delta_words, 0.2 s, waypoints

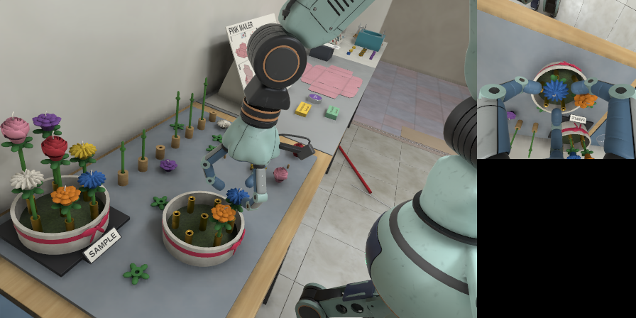R 71 385 467, -3 100 -2, -61 -3 -79, 50, tips 0 -33 134, 28 16 134, -29 17 134. Base. Camera 512, 10 55 83, 98 -18 0

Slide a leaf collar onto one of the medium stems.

R left 20 up 10 away 10 tipaway 0 open 1t500500500i500501500m500500500 B500500500
